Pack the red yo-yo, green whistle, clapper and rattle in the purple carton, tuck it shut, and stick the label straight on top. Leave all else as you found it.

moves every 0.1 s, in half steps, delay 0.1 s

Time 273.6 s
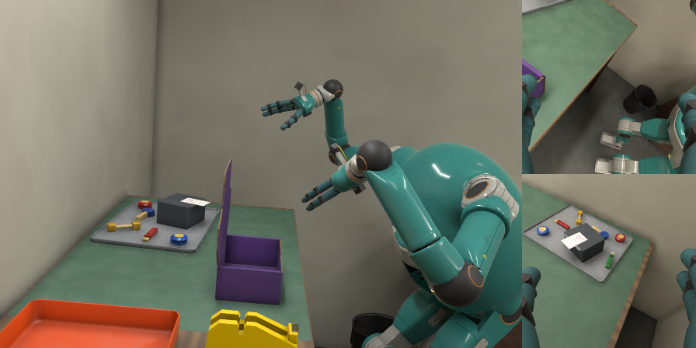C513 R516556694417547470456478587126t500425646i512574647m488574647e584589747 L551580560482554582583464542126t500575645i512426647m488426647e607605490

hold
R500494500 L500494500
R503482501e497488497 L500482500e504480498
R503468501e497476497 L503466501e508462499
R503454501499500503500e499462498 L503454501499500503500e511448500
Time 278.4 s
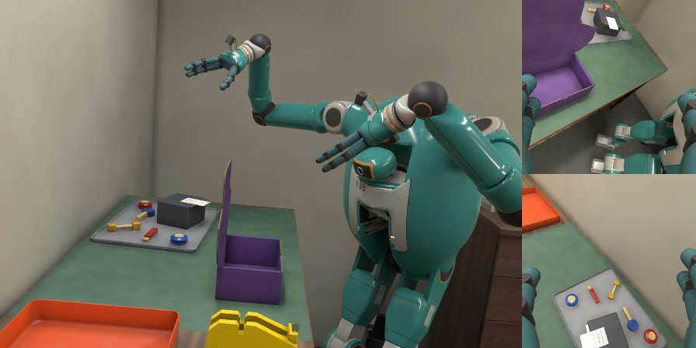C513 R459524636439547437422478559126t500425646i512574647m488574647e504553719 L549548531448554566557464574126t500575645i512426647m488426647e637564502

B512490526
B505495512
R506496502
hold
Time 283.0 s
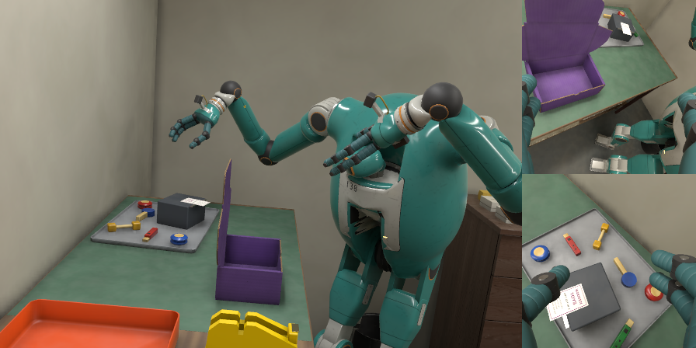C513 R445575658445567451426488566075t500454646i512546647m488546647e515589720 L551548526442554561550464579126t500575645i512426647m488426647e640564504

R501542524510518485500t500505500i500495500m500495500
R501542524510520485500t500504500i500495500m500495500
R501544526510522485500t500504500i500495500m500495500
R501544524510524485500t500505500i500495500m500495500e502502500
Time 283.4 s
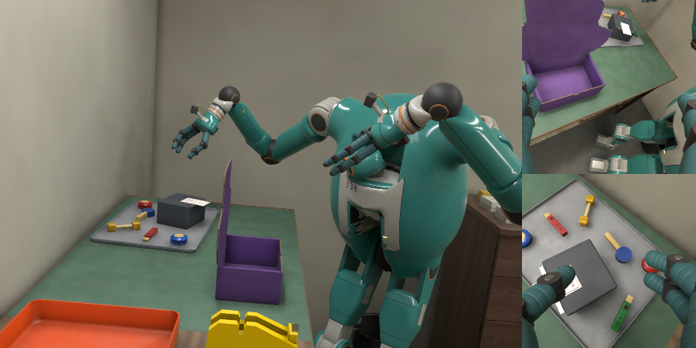C513 R445585663447577464435490576063t500460645i512540647m488540647e517589722 L551548526442554561550464579126t500575645i512426647m488426647e640564504

R501544524510524485500t500505500i500495500m500495500e500498500
R500544522510524483500t500505500i500495500m500495500e499486510
R499542524510524483500t500505500i500495500m500495500e496478514 L500500500
R501544524510524483500t500505500i500495500m500495500e496478514
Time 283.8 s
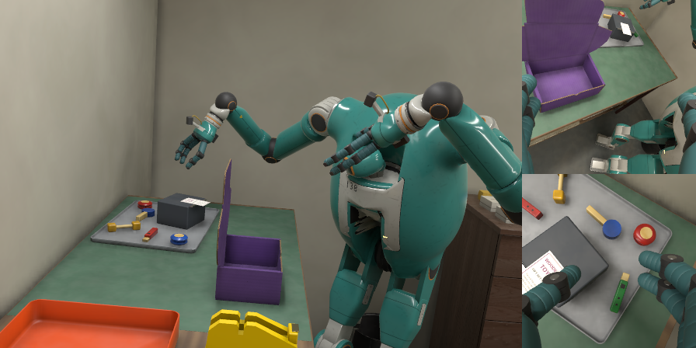C513 R445595669451585479449491585052t500465645i512535647m488535647e517587723 L551548526442554561550464579126t500575645i512426647m488426647e640564504

R502544522510524485500t500505500i500495500m500495500e495480509
R502544522510524485500t500505500i500495500m500495500e495476511
R502546522508524485500t500505500i500495500m500495500e494470513
R500548522508522485500t500504500i500495500m500495500e494470513
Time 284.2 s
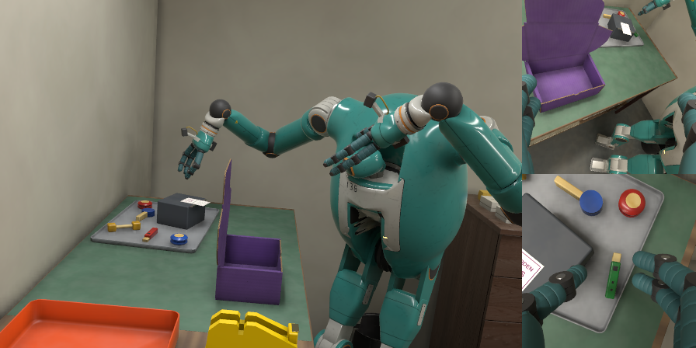C513 R446605674460591494464490593040t500471646i512529647m488529647e516583726 L551548526442554561550464579126t500575645i512426647m488426647e640564504

R498550520507518489500t500506499i500495499m500495499e495484506
R498552516505514491500t500513496i500490497m500490497e498502498
R499534510503508494500t500503499i500497499m500497499
R500510502t500496501i500501501m500501501
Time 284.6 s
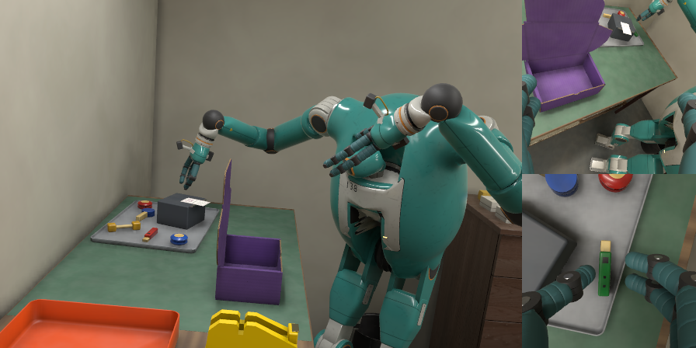C513 R446615678468595503475489596023t500481643i512521645m488521645e516579727 L551548526442554562550464579126t500575645i512426647m488426647e640565504

hold
hold
R500538496500504500500
R503572494500506500500t500504499i500497499m500497499
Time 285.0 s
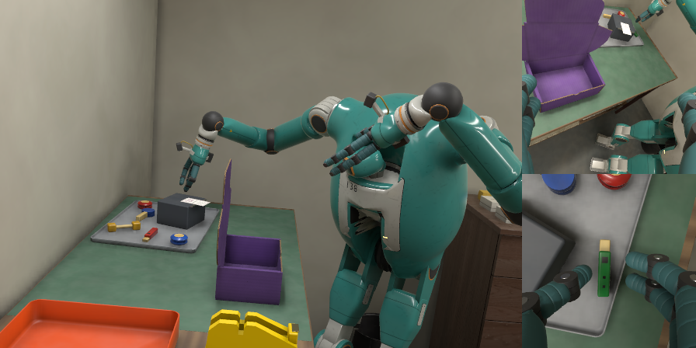C513 R446616678467594503476488596031t500475645i512523647m488523647e516580727 L551548526442554561550464579126t500575645i512426647m488426647e640564504

R501576494t500502500i500498500m500498500
R498558498t500506499i500495499m500495499e513526491
R498542500t500499500i500501500m500501500e511524491
R496534498t500499501i500501501m500501501e505516492
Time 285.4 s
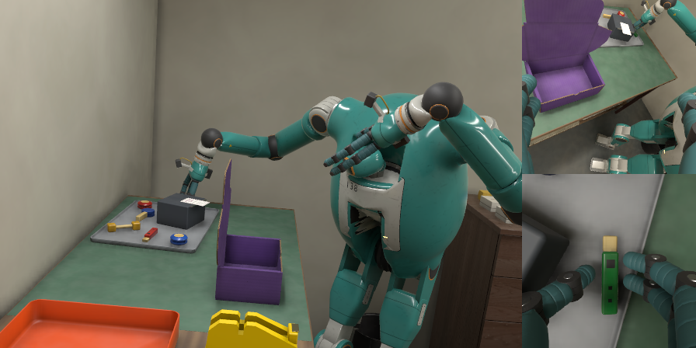C513 R446631678468595503478489597024t500479645i512520646m488520646e519585726 L551548526442554561550464579126t500575645i512426647m488426647e640564504

R496516500t500497501
hold
Rm500501500
Rt500504500i500495499m500496500
Rt500510500i500489499m500495500
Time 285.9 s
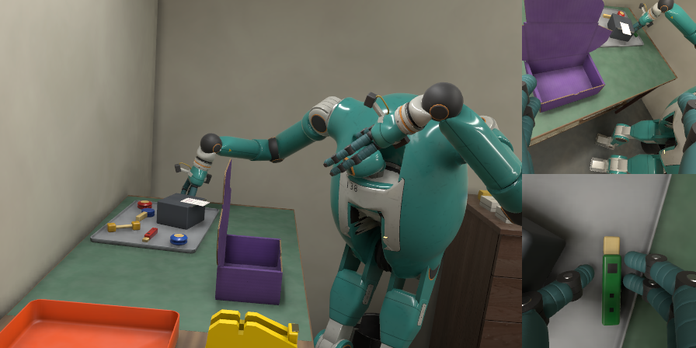C513 R446634678467594503477489597027t500477645i512522647m488521647e519587725 L551548526442554561550464579126t500575645i512426647m488426647e640564504

Rt500510500i500494500m500495500
R500500500t500505500i500495500m500495500
Rt500501499i500499499m500499499
Rt500510495i500490496m500491496
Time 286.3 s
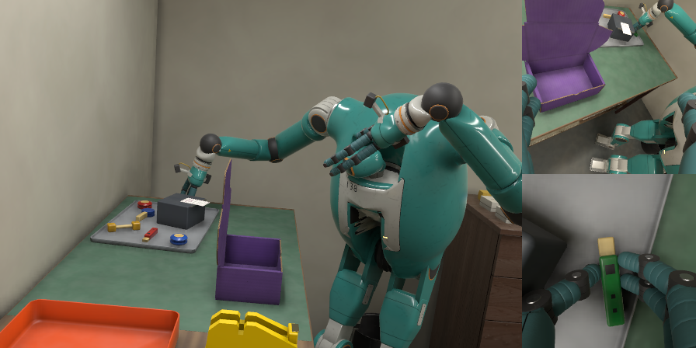C513 R446634677467594503478489597015t500485646i512516647m488517647e519587725 L551548526442554561550464579126t500575645i512426647m488426647e640564504

Rt500521490i500483493m500484493
Rt500527485i500479490m500480491
Rt500526486i500479491
hold
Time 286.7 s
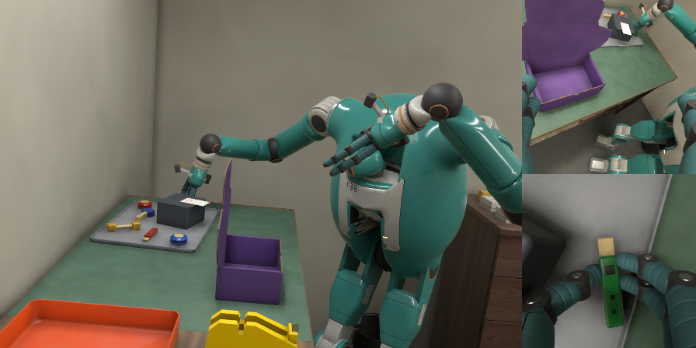C513 R446634677467595504478489597012t500486645i512515646m488516646e519587725 L551548526442554561550464579126t500575645i512426647m488426647e640564504

Rm500480492
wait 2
R502474496496500498500
R507446491493498493500
R510422479488492485500
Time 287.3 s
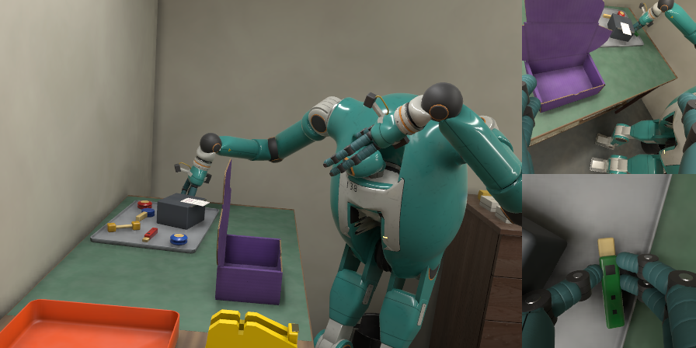C513 R446632677468595503478490597011t500486645i512515646m488516646e519586725 L551548526442554561550464579126t500575645i512426647m488426647e640564504

R512408467480488478500
R513398453477486475500e452444497
R516398443475484475500t500522488m500478490e450422500
R519398436474484477500e454412501
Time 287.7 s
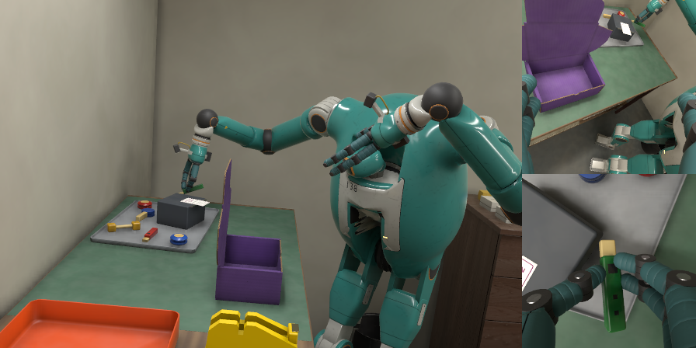C513 R449613670482598488470506595009t500489644i512513646m488517647e511578725 L551548526442554561550464579126t500575645i512426647m488426647e640564504

R522400430474486477500t500519490i500498500m500471487e455426489
R526406426476486479500t500516492i500496499m500473488e458452477
R529408423478486483500e458478465
R533412421479486486500e458482461
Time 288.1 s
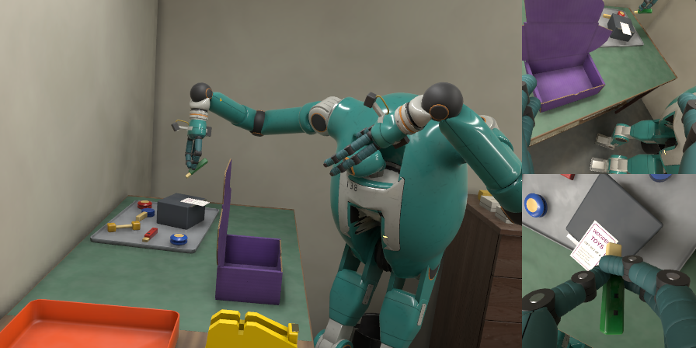C513 R454592655500595470463528588000t500492643i512500641m488518647e502563723 L551548526442554561550464579126t500575645i512426647m488426647e640564504

R535418419481486490500t500514494i500498499m500476490
R539422418483486494500t500512494i500499499m500478490
R546428415484486496500t500512495i500500499m500478491
R554432414488488499500t500510495i500501500m500481492
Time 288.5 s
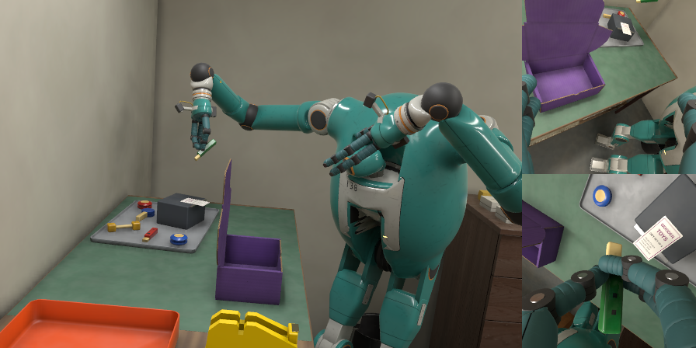C513 R462573637511590458456543579000t500491643i512499641m488518647e493557715 L551548526442554561550464579126t500575645i512426647m488426647e640564504

R558438412490488501500t500510496i500501501m500480492
R564446411492488503500t500509496i500501501
R566454413493488507500
R554470430495492508500
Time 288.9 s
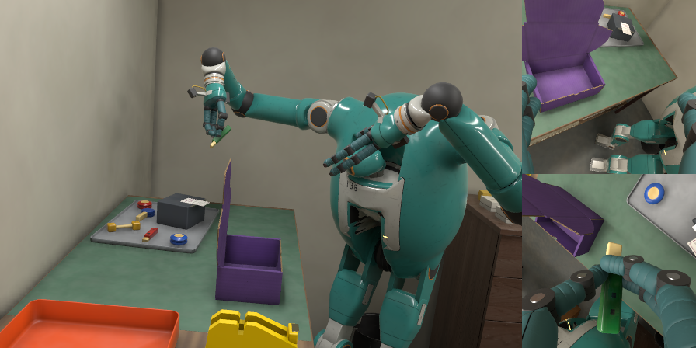C513 R475560618515587453449548572001t500490644i512501642m488518647e487543708 L551548526442554561550464579126t500575645i512426647m488426647e640564504

R540482448497494506500t500509496m500482492
R533488459497496506500t500508497i500501501m500483493
R531490461497496506500i500502501e487482472
R535494456499496506500t500508497e469516450 Le500500498
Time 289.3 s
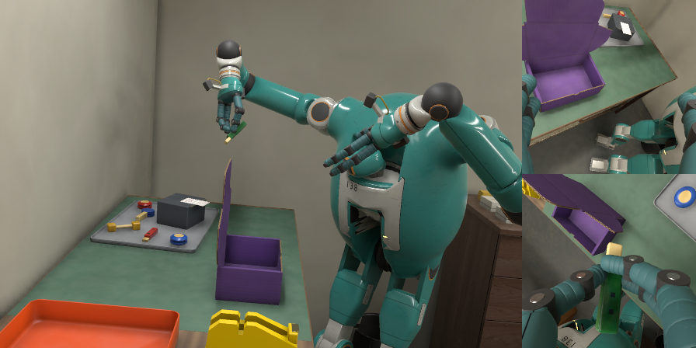C513 R485555606513587453443546568002t500490644i512501642m488517647e487528703 L551548526442554561550464579126t500575645i512426647m488426647e640564504

R542498444501496506500t500507497m500485494
R549500437503494510500i500502501
R556510430505492513500t500507497i500502501
R564526417506492517500
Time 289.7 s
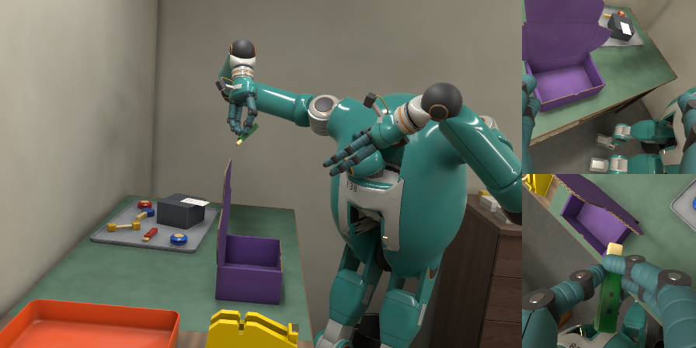C513 R494554594510588454438541566003t500489645i512503643m488517647e478533688 L551548526442554561550464579126t500575645i512426647m488426647e640564504

R560546410508492519500
R550566411510492521500t500509496i500499499m500484494
R535584421512492521500
R518598432514492522500
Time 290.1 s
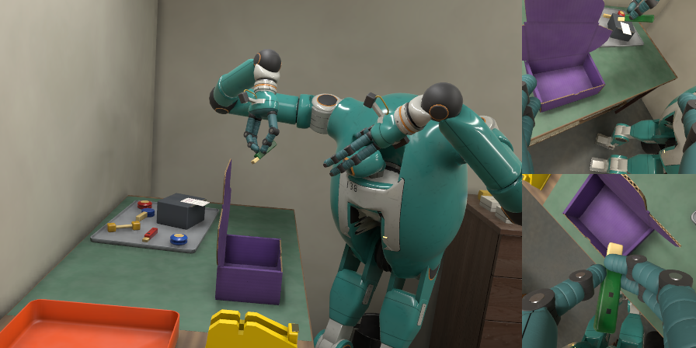C513 R507564576500592461428528564004t500489645i512504643m488516646e473539659 L551548526442554561550464579126t500575645i512426647m488426647e640564504

R503606440514492522500
R492612447514494522500
R485614454514494520500t500510496i500499500m500483494
R480618462514494518500
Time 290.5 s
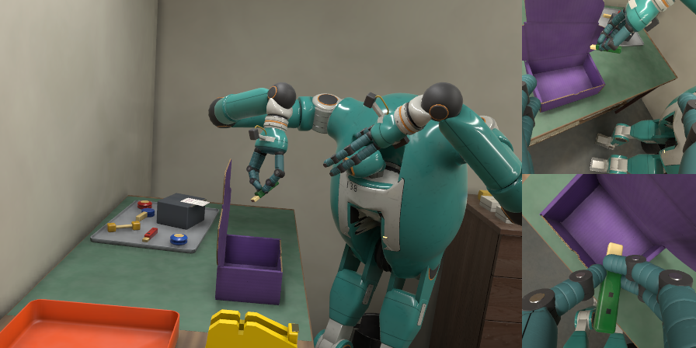C513 R509586563487594470422509562003t500489645i512503642m488516646e475549641 L551548526442554561550464579126t500575645i512426647m488426647e640564504

R475620469514496518500
R475618473512496515500
R474614477509496511500t500509496i500501500m500485494
R477602485t500508497i500501501m500486495
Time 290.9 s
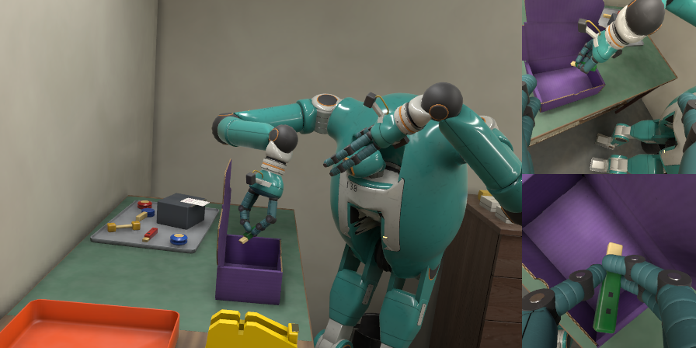C513 R505612555476595479419492558003t500489645i512502642m488516647e480559632 L551548526442554561550464579126t500575645i512426647m488426647e640564504

R483586492i500502501
R488570497500500500500
R492548499t500504498i500501500m500492497
R496522500t500501500i500499500m500499500
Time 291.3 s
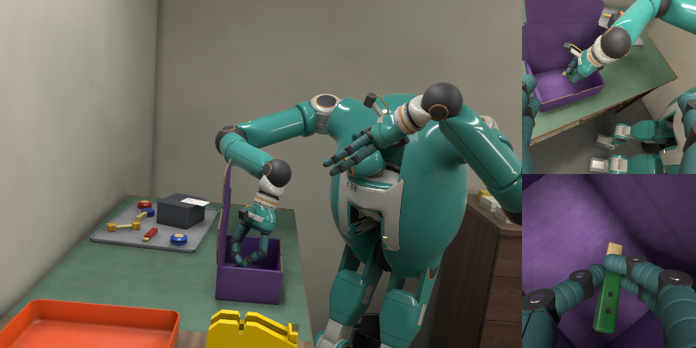C513 R501630553474595481419489558004t500488645i512504643m488516647e483568631 L551548526442554561550464579126t500575645i512426647m488426647e640564504

Rt500499499i500501500m500502500
R498502500t500498500i500503501m500503500
Rt500497500i500505501m500504500
Rt500492500i500512502m500507500
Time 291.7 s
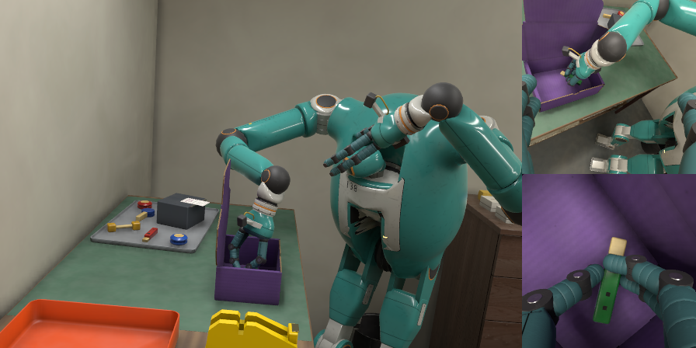C513 R501633552474595481419489558007t500486645i512503642m488518647e483569631 L551548526442554561550464579126t500575645i512426647m488426647e640564504

Rt500491500i500519504
Ri500521504m500502499
Ri500520504
Ri500516503
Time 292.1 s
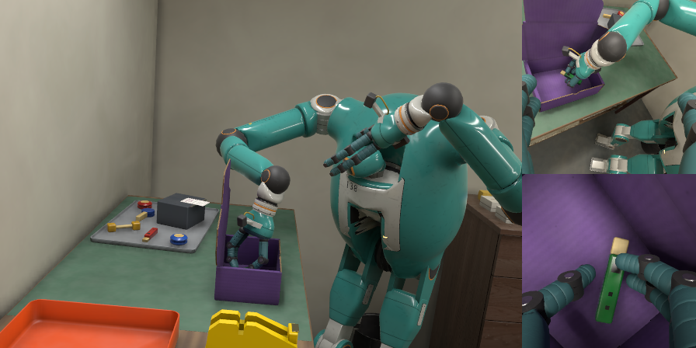C513 R501633552474595480419489558025t500478645i512516644m488524647e483569631 L551548526442554561550464579126t500575645i512426647m488426647e640564504

Ri500511502m500499500
Ri500498500
Ri500492500
hold
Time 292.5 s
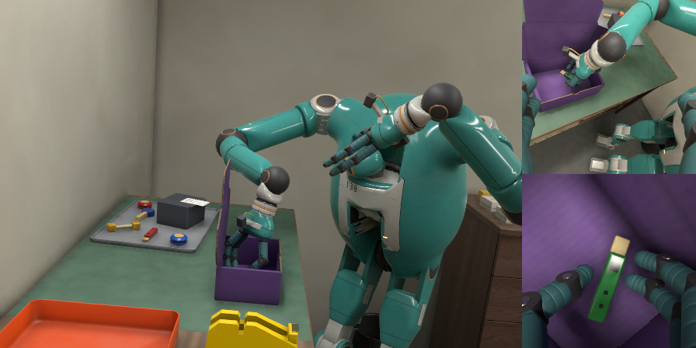C513 R501633553474595481419489558033t500477645i512531647m488523646e483569631 L551548526442554561550464579126t500575645i512426647m488426647e640564504

hold
R504472498t500499500m500501500
R512440497
R525418493500496498500
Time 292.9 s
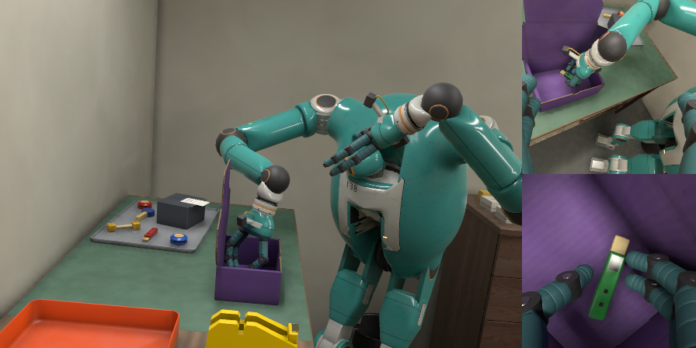C513 R501631552474595481419489558029t500476645i512523647m488523646e483568631 L551548526442554561550464579126t500575645i512426647m488426647e640564504

R539408490501492494500t500498500i500501500m500502500
R558402488499488492500
R570402490499486490500t500498500i500503500m500502500
R574404504499484490500
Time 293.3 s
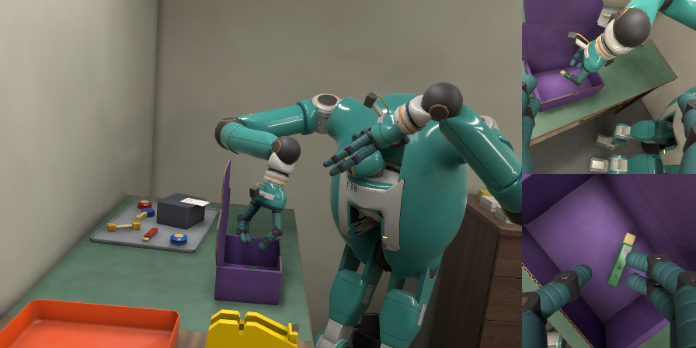C513 R509612551478595479416492553032t500475646i512524647m488524646e482559627 L551548526442554561550464579126t500575645i512426647m488426647e640564504

R564406523499484490500t500498500i500503500m500502500
R520420553499486490500t500498500
R475436580499486492500t500497500i500502500m500503500
R439452594499486492500m500502500
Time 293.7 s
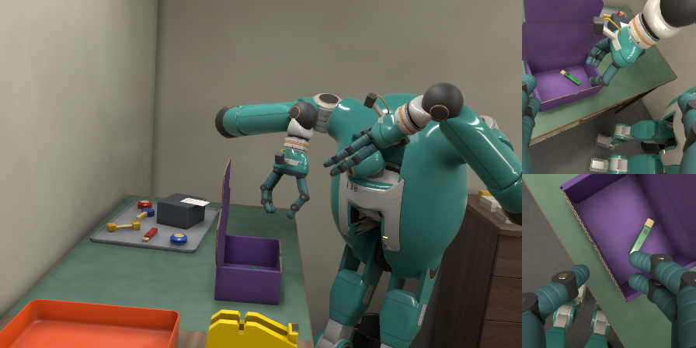C513 R521592556487596476410499543037t500473646i512527647m488526647e481551626 L551548526442554562550464579126t500575645i512426647m488426647e640564504

R423466594499486492500t500498500i500502500m500502500
R413476591501488494500
R411480591501488494500t500498500i500503500m500502500
R410484588498488496500m500502500
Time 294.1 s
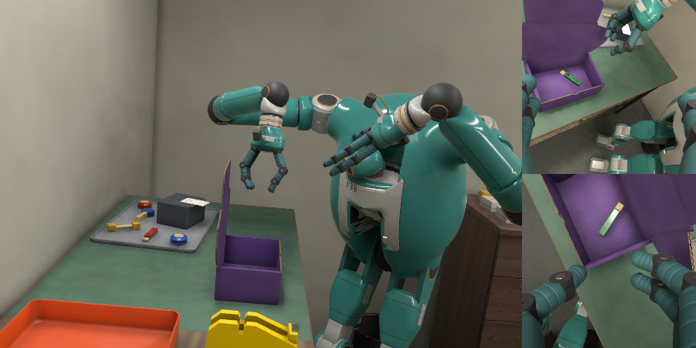C513 R506584575495596473406504534041t500470646i512529647m488529647e473545654 L551548526442554561550464579126t500575645i512426647m488426647e640564504

R408488588498490498500t500497500i500503500m500503500
R408490586500492498500t500498500
R410494584500492500500t500497500i500502500m500503500
R408498586498492502500t500498500m500502500
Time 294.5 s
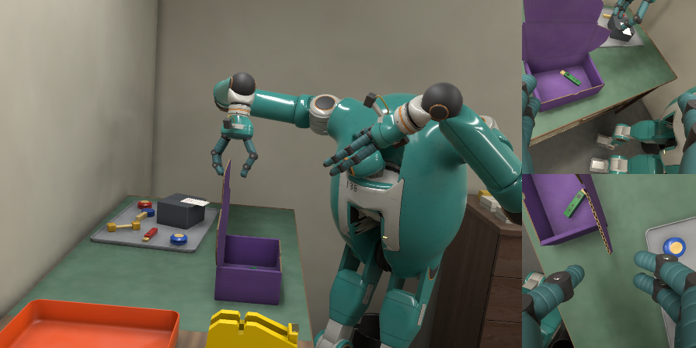C513 R486581594499596472404507527046t500468646i512531647m488531647e476538683 L551548526442554561550464579126t500575645i512426647m488426647e640564504

R408500586498494502500t500498500i500502500m500502500
R408502584500496502500
R410508582500496504500t500498500i500503500m500503500
R410514584499496506500t500498500m500502500
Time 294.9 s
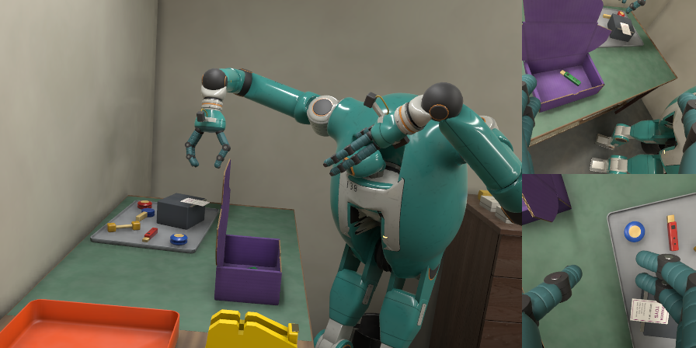C513 R466581612500595470403507522050t500466646i512533647m488533647e487525702 L551548526442554561550464579126t500575645i512426647m488426647e640564504

R412520585499498506500t500497500i500503500m500503500
R412526585499500506500
R414534585499500506500t500497500i500502500m500503500
R418544581499500506500t500498500m500502500
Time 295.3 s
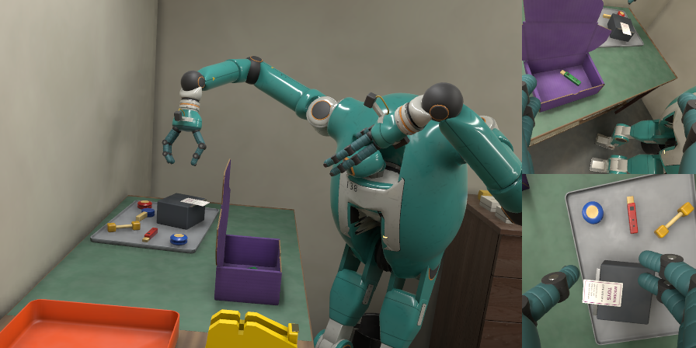C513 R446585630497595469402504521056t500463645i512536647m488536647e494516707 L551548526442554561550464579126t500575645i512426647m488426647e640564504

R421552580499500508500t500498500i500503500m500502500
R425560578499502508500
R429568575499502508500t500498500m500502500
R440574566499502506500m500502500
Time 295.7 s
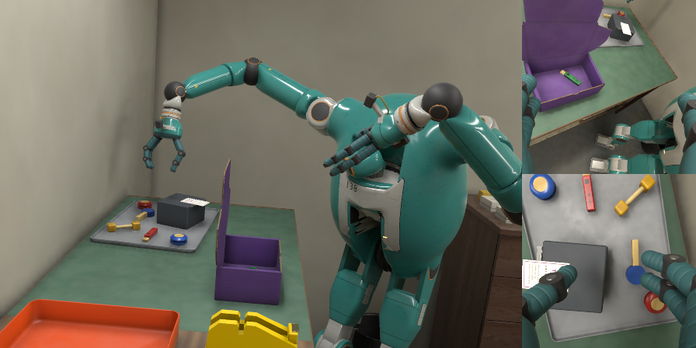C513 R429596647492594468402500522060t500461645i512538647m488538646e493518707 L551548526442554561550464579126t500575645i512426647m488426647e640564504

R450574555501502506500
R463568538i500501500
R477558526
R488532513
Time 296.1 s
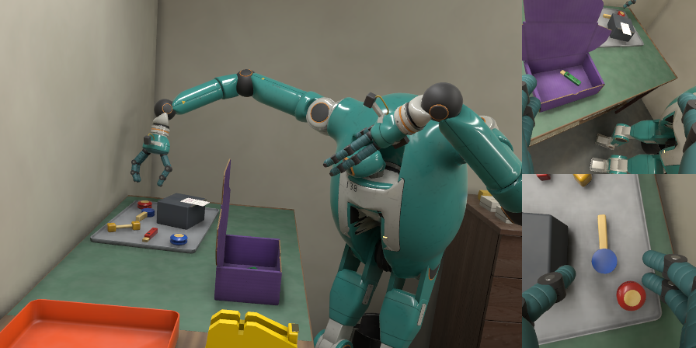C513 R418612659489594468403496523062t500460645i512539647m488539646e488529706 L551548526442554561550464579126t500575645i512426647m488426647e640564504

R498510504
hold
hold
R503528494500500502500t500501500i500499500m500499500
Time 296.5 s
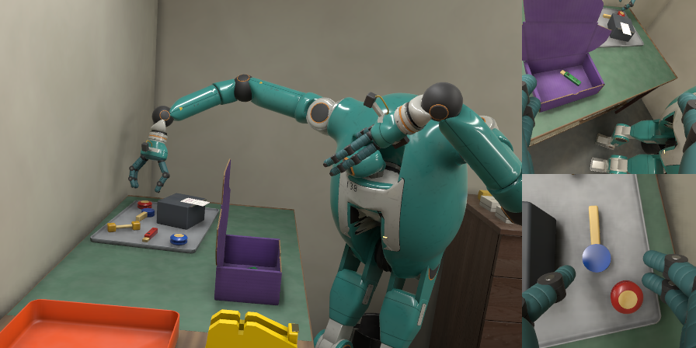C513 R416616661488594468403496523063t500460645i512539647m488539646e488532706 L551548526442554561550464579126t500575645i512426647m488426647e640564504

R505556489500498502500
R507566489t500504500i500497500m500497500
R503556490t500501500i500499500m500499500
R501546494
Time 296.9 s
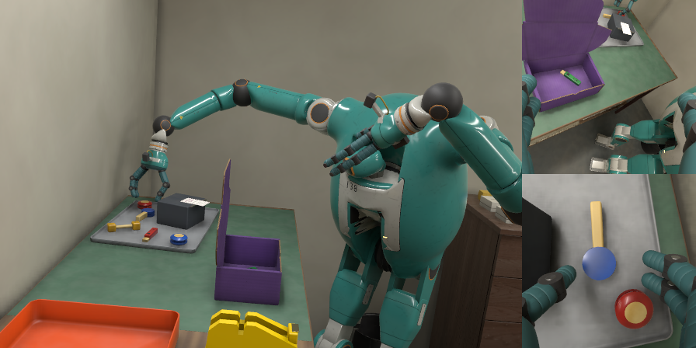C513 R417625659488594468403495522060t500461645i512539647m488539646e486537705 L551548526442554561550464579126t500575645i512426647m488426647e640564504

R498538496
R498530496
R498522496
R500512498
